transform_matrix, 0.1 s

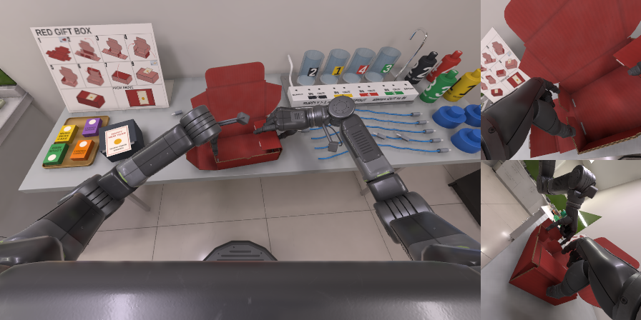R 480 -96 944, 22 51 -83, -15 86 49, 56, tips 15 -2 124, 15 95 126, 6 44 75, -10 40 66, -21 39 59. L 459 92 940, 3 -3 -100, -97 -25 -2, 57, tips 15 2 125, 15 -97 126, 6 -44 74, -10 -40 66, -22 -39 59. Base. Head 0 58. Camera 61 -1 1455, 53 0 -85, 0 -100 0
right matrix: -0.964 -0.152 0.218 0.480 -0.021 0.861 0.509 -0.096 -0.265 0.486 -0.833 0.944; gripper: 0.056; thumb: 0.015 -0.002 0.124; index: 0.015 0.095 0.126; middle: 0.006 0.044 0.075; ring: -0.010 0.040 0.066; little: -0.021 0.039 0.059
left matrix: 0.250 -0.968 0.026 0.459 -0.968 -0.251 -0.028 0.092 0.033 -0.018 -0.999 0.940; gripper: 0.057; thumb: 0.015 0.002 0.125; index: 0.015 -0.097 0.126; middle: 0.006 -0.044 0.074; ring: -0.010 -0.040 0.066; little: -0.022 -0.039 0.059
base: 0.000 0.000 0.000
head: 0.000 1.013

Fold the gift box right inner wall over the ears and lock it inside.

right matrix: -0.964 -0.152 0.218 0.480 -0.021 0.860 0.509 -0.096 -0.264 0.487 -0.833 0.944; gripper: 0.055; thumb: 0.016 0.000 0.125; ring: -0.010 0.040 0.067
left matrix: 0.250 -0.968 0.025 0.459 -0.968 -0.250 -0.027 0.092 0.033 -0.018 -0.999 0.939; gripper: 0.052; thumb: 0.016 -0.002 0.125; index: 0.015 -0.094 0.126; middle: 0.006 -0.044 0.071; ring: -0.010 -0.040 0.064; little: -0.021 -0.039 0.058
